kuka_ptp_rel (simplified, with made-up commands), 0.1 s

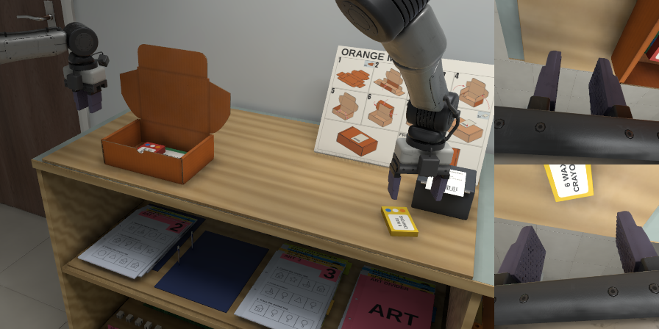R joints -46 60 7 84 68 -48 -35, 156 -638 917, 0 0 -100, 39 -92 0, 75. L joints -26 23 -25 124 8 -91 33, 186 197 939, 0 0 -100, 0 -100 0, 32. Torso joints 607. Base. Camera -733 -668 1404, 81 36 -47, 41 -91 2

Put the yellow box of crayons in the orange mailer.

R: PTP_REL {A1 2.19, A2 -0.70, A3 -1.73, A4 -1.26, A5 -0.57, A6 0.04, A7 -0.36}
L: PTP_REL {A1 0.01, A2 0.06, A3 0.07, A4 0.06, A5 0.06, A6 -0.05, A7 -0.02}
